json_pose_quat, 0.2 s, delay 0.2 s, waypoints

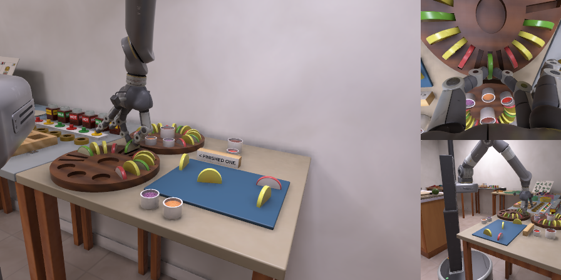R 528 -292 68, 8 7 -99, 72 68 11, 6, tips 0 -17 176, 30 114 166, 0 13 178, -30 115 165. Base. Camera -326 -196 333, 88 -38 -29, -38 -92 7
{"arm": {"position": [0.528, -0.292, 0.068], "rotation": [0.020, 0.395, 0.917, 0.049], "gripper": 0.006, "thumb": [0.000, -0.017, 0.176], "index": [0.030, 0.114, 0.166], "middle": [0.000, 0.013, 0.178], "ring": [-0.030, 0.115, 0.165]}, "base": [0.000, 0.000, 0.000]}

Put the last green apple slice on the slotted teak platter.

{"arm": {"position": [0.528, -0.290, 0.062], "rotation": [0.021, 0.396, 0.917, 0.050], "gripper": 0.000, "thumb": [0.000, -0.015, 0.175], "index": [0.030, 0.118, 0.162], "middle": [0.000, 0.009, 0.176], "ring": [-0.030, 0.118, 0.163]}, "base": [0.000, 0.000, 0.001]}
